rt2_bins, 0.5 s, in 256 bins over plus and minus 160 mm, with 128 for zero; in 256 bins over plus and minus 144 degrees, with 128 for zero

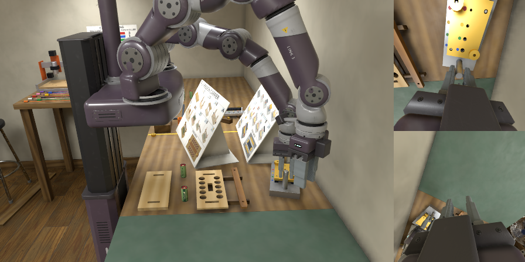R 451 -345 1078, 0 1 -100, -75 -66 -1, 32. L 488 -94 944, 0 -1 -100, 96 -27 0, 23. Base. Camera 188 -994 1488, 0 92 -39, 100 -2 -3

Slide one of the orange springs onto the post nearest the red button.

0 128 128 128 128 128 128 168 126 132 154 128 128 128 192 128 128 128
